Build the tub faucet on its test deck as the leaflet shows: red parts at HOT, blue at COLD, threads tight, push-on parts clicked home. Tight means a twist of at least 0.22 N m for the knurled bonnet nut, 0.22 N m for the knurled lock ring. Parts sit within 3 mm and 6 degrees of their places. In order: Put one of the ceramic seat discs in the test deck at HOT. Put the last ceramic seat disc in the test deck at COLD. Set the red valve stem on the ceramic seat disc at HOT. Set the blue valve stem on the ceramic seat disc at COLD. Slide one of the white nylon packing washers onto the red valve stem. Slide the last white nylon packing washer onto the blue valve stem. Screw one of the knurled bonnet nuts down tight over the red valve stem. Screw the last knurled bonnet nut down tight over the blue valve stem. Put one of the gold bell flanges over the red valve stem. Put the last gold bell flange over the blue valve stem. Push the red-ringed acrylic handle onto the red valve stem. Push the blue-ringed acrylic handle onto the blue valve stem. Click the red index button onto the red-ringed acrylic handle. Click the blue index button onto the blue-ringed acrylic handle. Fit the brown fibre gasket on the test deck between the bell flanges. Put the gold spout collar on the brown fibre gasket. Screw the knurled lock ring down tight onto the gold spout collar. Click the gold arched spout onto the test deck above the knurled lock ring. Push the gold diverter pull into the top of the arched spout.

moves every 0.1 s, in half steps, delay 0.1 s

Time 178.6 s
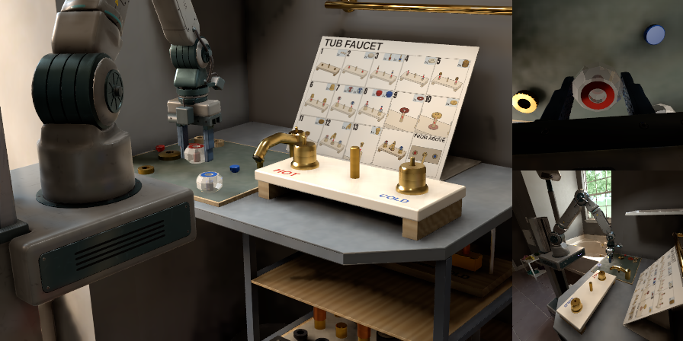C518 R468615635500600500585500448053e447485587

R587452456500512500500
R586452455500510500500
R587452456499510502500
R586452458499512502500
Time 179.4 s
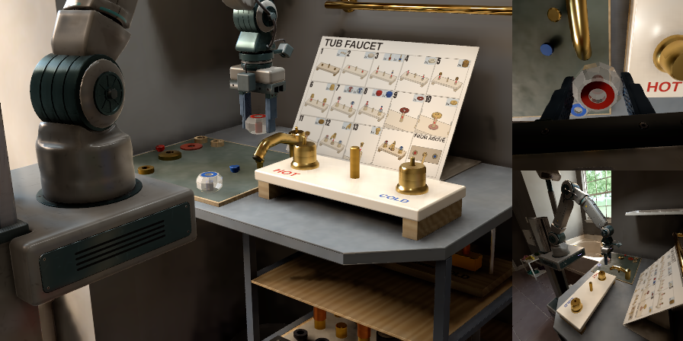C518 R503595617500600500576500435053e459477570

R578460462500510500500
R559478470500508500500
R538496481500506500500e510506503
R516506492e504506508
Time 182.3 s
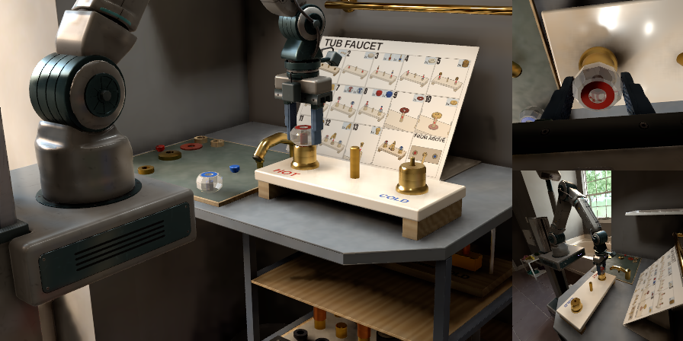C518 R521600602500600500572500430053e469480568

hold
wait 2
R502498501500500500513
hold
R500500500
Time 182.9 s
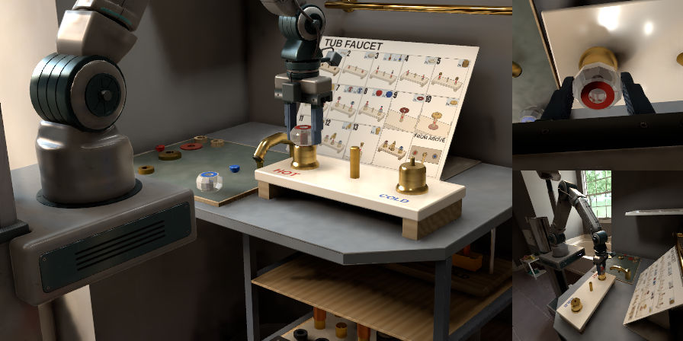C518 R522600602500600500572500430066e469479567

hold
hold
R500500500
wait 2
R498474499
R490450500500498500503
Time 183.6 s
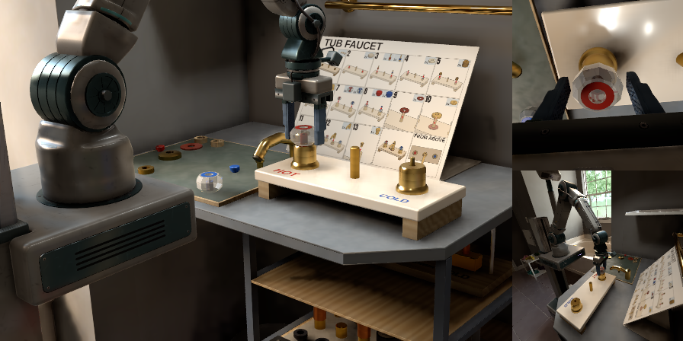C518 R521600602500600500572500430066e468479567

R462438503500496500500
R429452506500494500500
R406480510500492500500
R399508510500492500500
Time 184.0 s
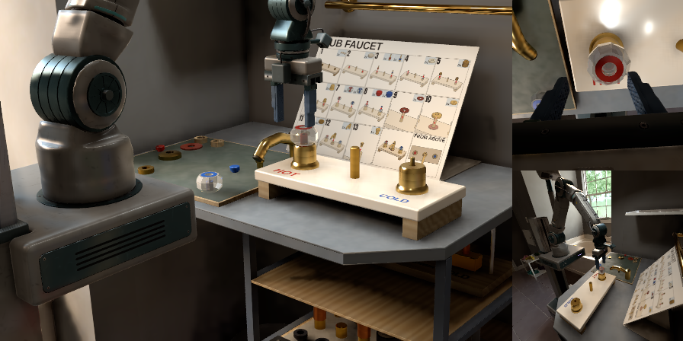C518 R512589603500600500574500433069e458472561

R400534511499492502500
R404548509499492502500
R407558509500492500500
R411562510502492501500
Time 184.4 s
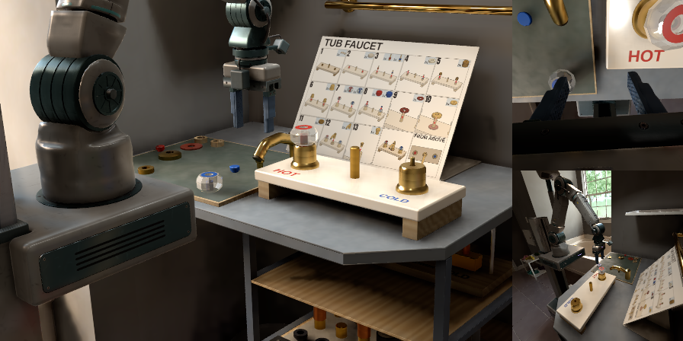C518 R492596605500600499578500437069e452471563

R415564508502492501500
R425560508500492500500
R444550504
R468540503
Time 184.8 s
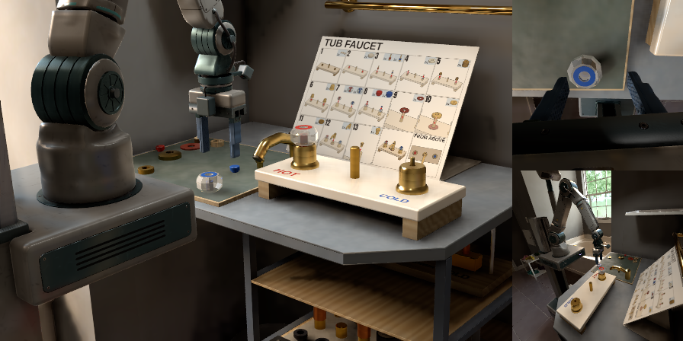C518 R475609607500600500581500442069e450475571

R487522500
R497508500
hold
hold
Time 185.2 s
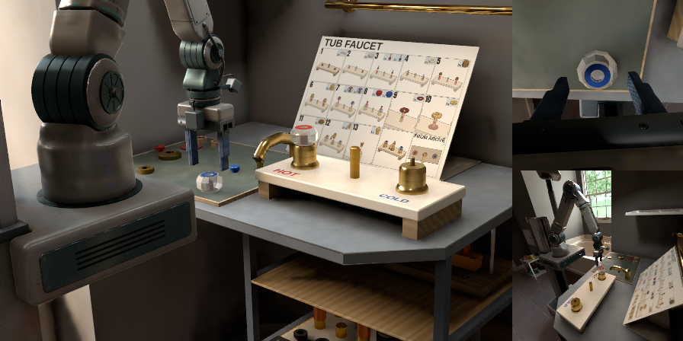C518 R472613607500600500581500442069e451476573

R500518500
R500536500
R500544500
R500538500
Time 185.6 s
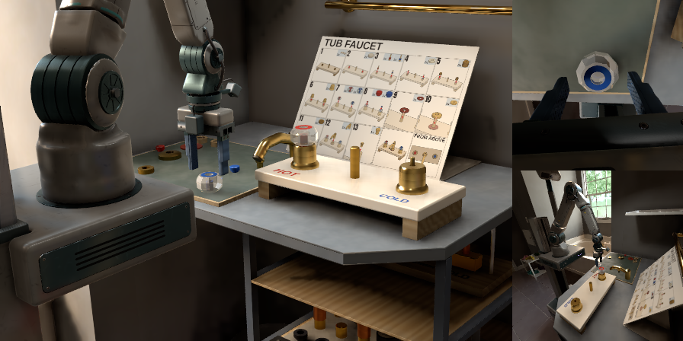C518 R472618607500600500581500442069e453479577

R498532499
R500526500
R500516500
hold
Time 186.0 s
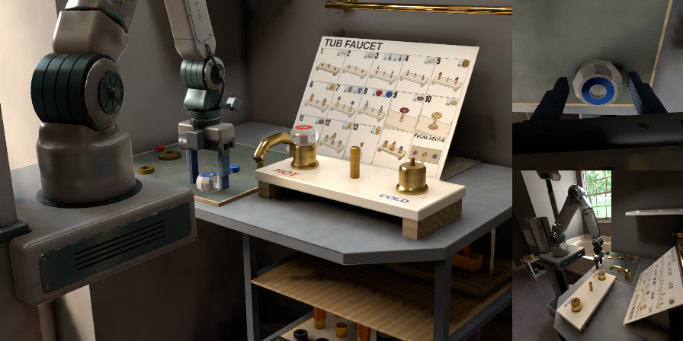C518 R472624607500600500581500442069e455483581

hold
R501500498500498500460
R501500498500498500460
R500500500500500500460
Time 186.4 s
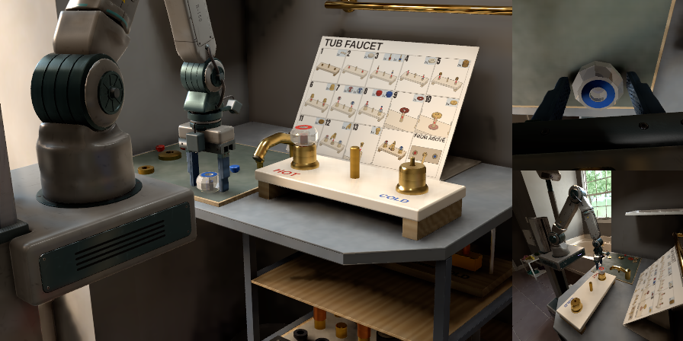C518 R472624607500600500582500442053e456483581

R500500500500500500490
R500500500500500500490
R500500500500500500490
hold
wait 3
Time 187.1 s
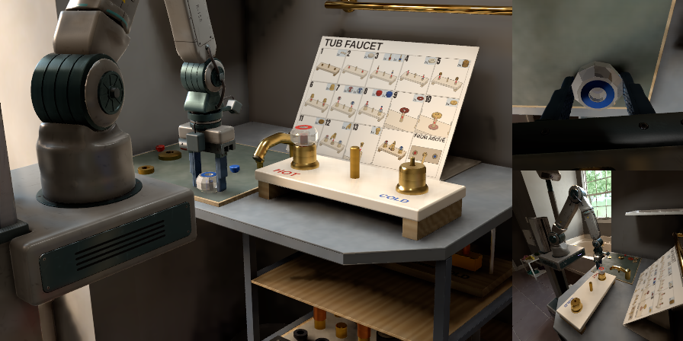C518 R472624607500600500582500442053e455483581

R507474498
R516448492
R539428482502502501500
R558424474500504500500
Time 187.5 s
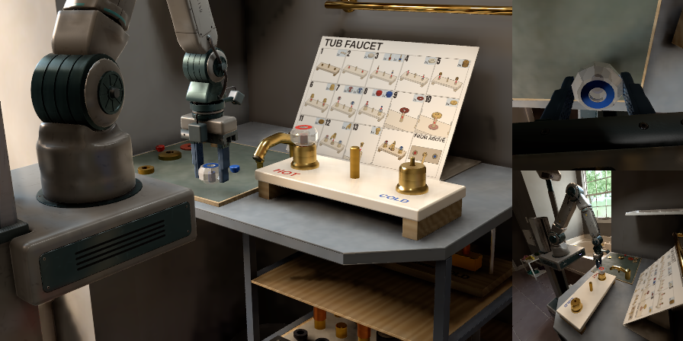C518 R476616605500600500581500442053e454478574

R573424468500504500500
R575428465500504500500
R581434464500504500500
R587442463499504502500
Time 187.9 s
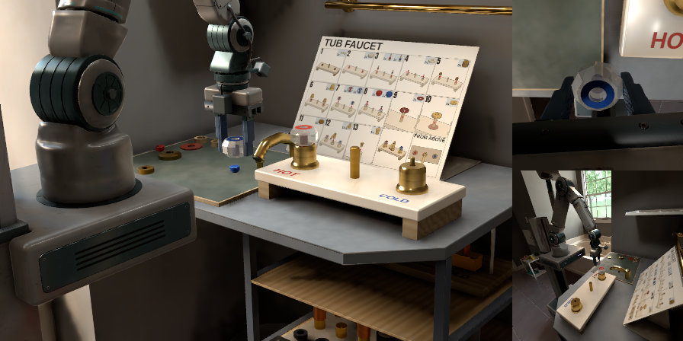C518 R491601598500600501580501439053e456471561

R592450460498504499500
R594456457498504499500
R594466457500504500500
R597474456500506500500
